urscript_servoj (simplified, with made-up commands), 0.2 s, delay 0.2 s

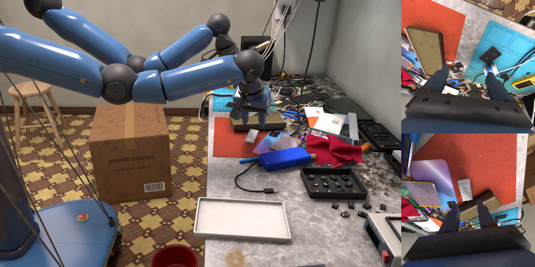R joints -9 60 43 24 -88 -56, 762 -14 61, 18 43 -88, -93 38 0, 41. L joints -4 47 78 -1 -105 10, 730 180 97, 35 0 -94, -12 99 -4, 85. Torso joints 469. Camera 632 -880 474, -3 88 -47, 100 3 0
right: servoj([-0.1619, 1.0504, 0.7430, 0.4111, -1.5282, -0.9860])
right: rq_move(143)
left: servoj([-0.0625, 0.8267, 1.3564, -0.0239, -1.8293, 0.1831])
left: rq_move(26)
set_torso([0.469])

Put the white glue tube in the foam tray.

right: servoj([-0.1598, 1.0280, 0.7464, 0.4099, -1.5082, -0.9871])
left: servoj([-0.0636, 0.8276, 1.3546, -0.0248, -1.8288, 0.1839])
